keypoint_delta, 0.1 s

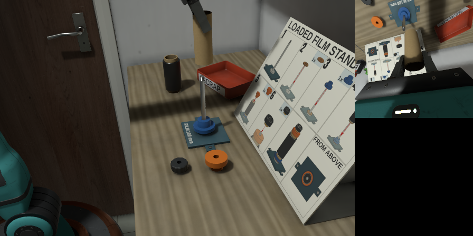R 41 238 793, 38 92 5, -14 0 99, 43. Camera 1391, -4 53 85, 100 8 0

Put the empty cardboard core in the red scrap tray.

R522510558503501513495501502
